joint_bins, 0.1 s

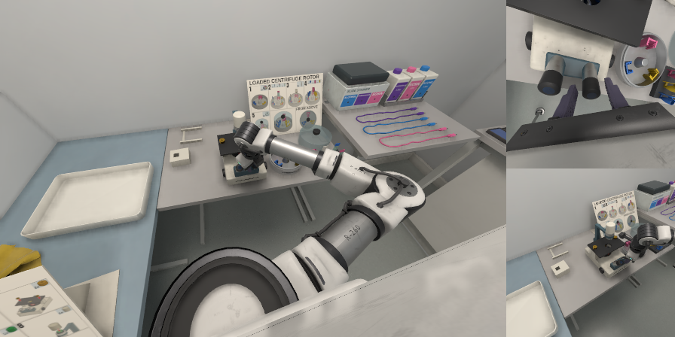R joints 80 87 -92 123 -113 85 22, 688 -168 911, 29 -19 -94, 35 -89 28, 50. Torso joints 664. Base. Head -17 50. Camera 243 -23 1451, 61 -19 -77, -30 -95 0

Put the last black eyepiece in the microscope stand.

128 129 129 129 129 129 129 117 128 128 128 128 128 128
